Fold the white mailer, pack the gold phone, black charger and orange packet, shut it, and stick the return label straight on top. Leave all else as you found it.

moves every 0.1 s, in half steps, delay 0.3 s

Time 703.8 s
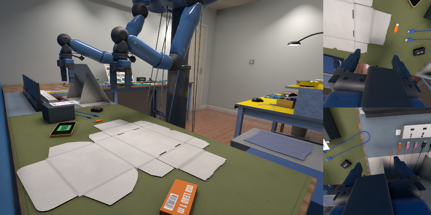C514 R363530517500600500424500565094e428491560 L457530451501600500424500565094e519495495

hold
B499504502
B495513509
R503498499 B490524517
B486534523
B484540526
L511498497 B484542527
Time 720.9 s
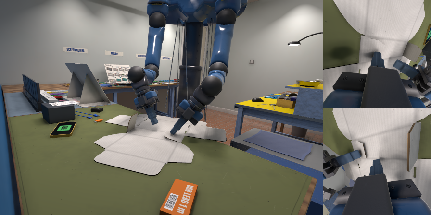C514 R500560433536586465415546526000e489513532 L516564415443582505421444526000e578504486

R514502587495504519500 L493474536488500466540
R515502585494504518500 L505484537488498466540
R518504586494504518500 L516492541486498467540
R518504586494504521500 L525504544486500467540
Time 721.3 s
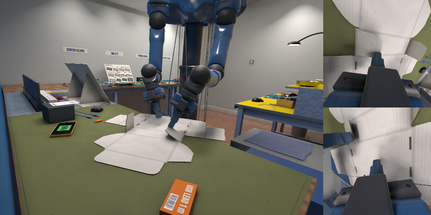C514 R503560451522589460410534527000e493519554 L514559421462593497411465530000e574507494

R517504584494504521500 L528512541488500466540
R517504584494504518500 L525524534491500474540
R517506584494504518500 L517536525495500484530
R516514580494504518500 L509538514496500493500
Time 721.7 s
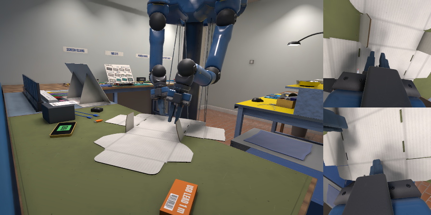C514 R507560470507589455407522529000e493519575 L519559430487598486405492531032e573511503

R514524571495504517500 L501532504
R508546545497502513500 L500524500
R504570517 L500518500
R501556502 L500516500
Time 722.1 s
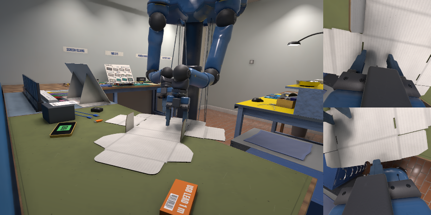C514 R511563488493587450406511531000e484516590 L521567434494598483405500532062e574513506

R500524497
hold
hold
hold
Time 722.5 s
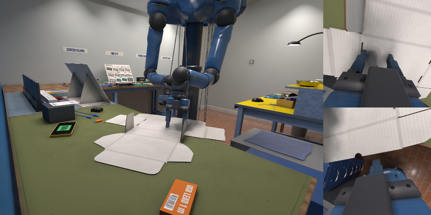C514 R511573490491586450405508531000e482516591 L521567434495598483405500532062e574512506

hold
R497500497
R496500495
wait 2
R489500480
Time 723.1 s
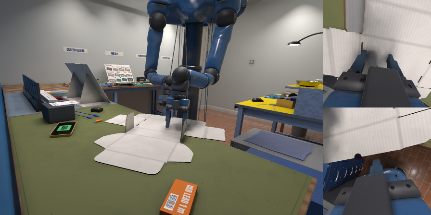C514 R511573490491586450405509531000e483516591 L521567434495598483405500532062e574513506

R479498465
R483482473500500497500
R493464488498500494500
R496450485496500493500
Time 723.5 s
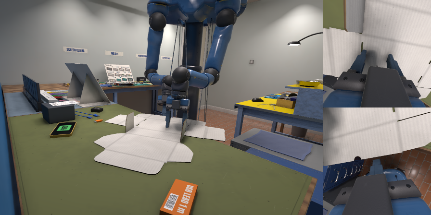C514 R509573486491586450405509531000e485517590 L521567434495598483405500532062e574513506

R494444477496500493500
R490442462495500491500
R486446452497500490500
R484456446504498486500
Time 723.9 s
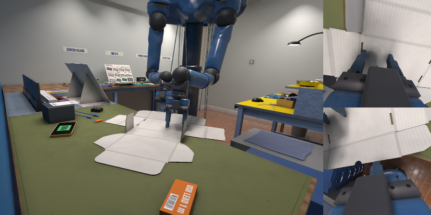C514 R507564484496586449406514531000e487517590 L521567434495598483405500531062e574513506

R482468443512496483500
R482482440515496483500
R482496440517496483500
R483508444517494483500
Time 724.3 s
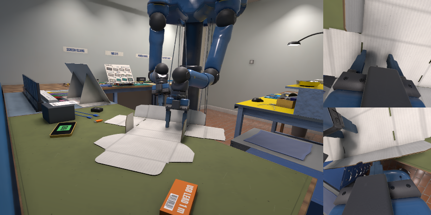C514 R504555474506588452407523530000e492519579 L521567434494598483405500531062e574512506

R484514449516494485500
R487518459513494487500
R489522468511496488500
R494524477510496490500
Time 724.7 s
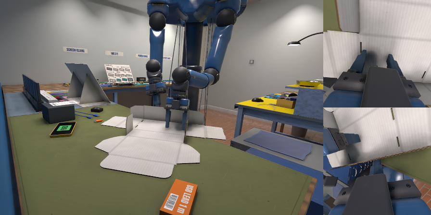C514 R500556463519591464409530530000e493519561 L521567434495598483405500531062e574512506

R495522484506496492500
R498516491505498496500
R500508500501502502500
R505492516493506511500
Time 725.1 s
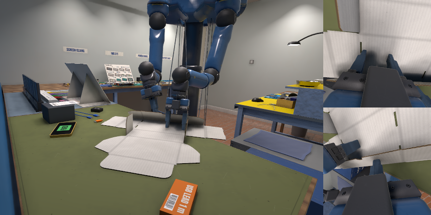C514 R499559457527592471411536528000e492518552 L521567434494598483405500531062e574512506

R512474537485508517500
R519472554481508521500
R519482564481508524500
R504502574494504518500
